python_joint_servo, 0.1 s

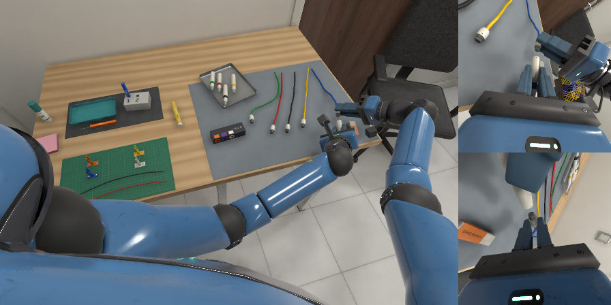R joints 11 47 44 56 -81 -13, 752 -163 70, 33 77 -55, -13 61 78, 15. L joints -43 28 75 -39 -53 -97, 657 -167 71, 88 -13 -46, 17 -81 56, 17. Torso joints 640. Camera 96 22 690, 50 17 -85, 32 -95 0
right.servo_j([0.196, 0.821, 0.773, 0.980, -1.406, -0.230])
right.gripper.move(0.015)
left.servo_j([-0.746, 0.485, 1.316, -0.675, -0.917, -1.701])
left.gripper.move(0.017)
torso.move(0.640)

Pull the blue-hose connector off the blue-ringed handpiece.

right.servo_j([0.188, 0.829, 0.760, 0.959, -1.397, -0.244])
right.gripper.move(0.000)
left.servo_j([-0.707, 0.472, 1.360, -0.636, -0.939, -1.774])
left.gripper.move(0.000)
